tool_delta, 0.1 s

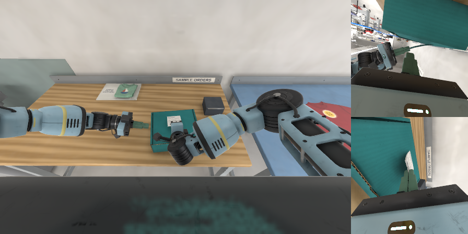R -1 488 355, -9 50 86, -5 -87 50, 0. L -144 484 350, 96 27 4, -5 2 100, 0. Base. Head 0 50. Camera 626, 0 77 64, 100 0 0

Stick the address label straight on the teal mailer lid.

R500491501500500500501 L500500500 B500500500
